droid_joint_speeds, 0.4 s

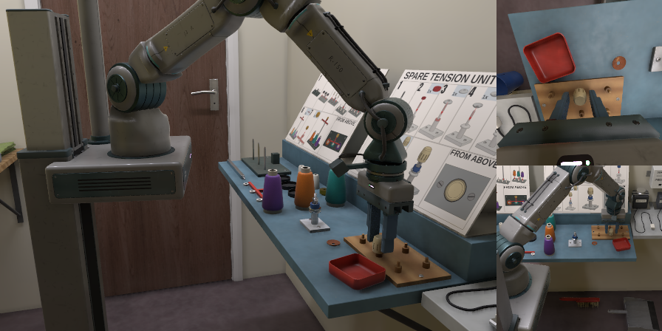R joints 37 55 2 82 -2 43 -45, 545 -351 40, 0 1 -100, -17 99 1, 38. Torso joints 556. Base. Camera 255 -1034 365, 7 97 -25, 100 -7 -1

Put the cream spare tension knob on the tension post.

[0.00, 0.01, 0.00, 0.00, 0.00, -0.01, 0.00, 0.66, 0.000, 0.000, 0.000, 0.000]
